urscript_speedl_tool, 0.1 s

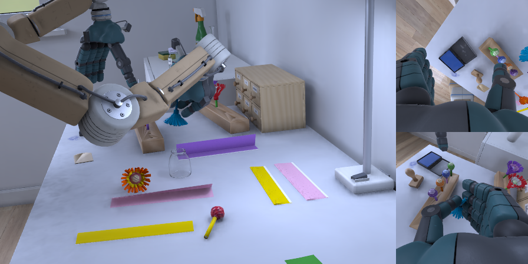R -85 316 1387, -38 56 73, 84 -12 53, 0, tips 0 -14 179, 43 11 183, 14 11 183, -14 11 183, -43 11 183. L -298 267 1545, 0 100 0, 80 0 -60, 156, tips 0 97 180, 43 -93 183, 14 -93 183, -14 -93 183, -43 -93 183. Camera 428, -2 29 96, 100 8 0

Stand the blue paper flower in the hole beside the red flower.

speedl(in_tool([0.034, 0.012, -0.020, -0.03, -0.22, -0.96]), a=5) # right
rq_move(255) # right
set_thumb([0.000, 0.000, 0.000]) # right
set_index([0.000, 0.000, 0.000]) # right
set_middle([0.000, 0.000, 0.000]) # right
set_ring([0.000, 0.000, 0.000]) # right
set_little([0.000, 0.000, 0.000]) # right
speedl(in_tool([0.000, 0.000, 0.000, 0.00, 0.00, 0.00]), a=5) # left
rq_move(0) # left
set_thumb([0.000, 0.000, 0.000]) # left
set_index([0.000, 0.000, 0.000]) # left
set_middle([0.000, 0.000, 0.000]) # left
set_ring([0.000, 0.000, 0.000]) # left
set_little([0.000, 0.000, 0.000]) # left
